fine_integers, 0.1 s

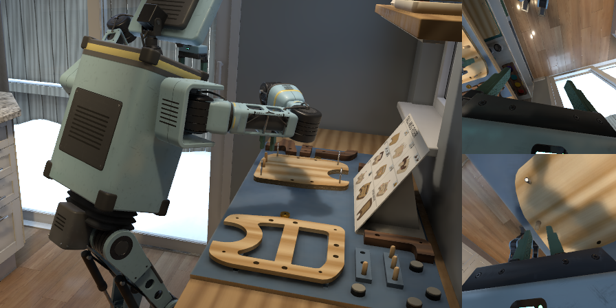R 504 -160 91, 0 0 -100, 19 -98 0, 30. L 404 154 313, 0 0 -100, 0 100 0, 110. Base. Camera -834 -1192 638, 70 63 -33, 68 -73 5
50398,-15951,9111,31271,3003,-48,3006,40364,15415,31308,-27,31404,-15,11000,0,0,0

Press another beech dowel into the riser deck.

50290,-15933,8588,31409,-714,-50,3006,40385,15395,31230,-33,31409,-12,11000,16,-12,-4
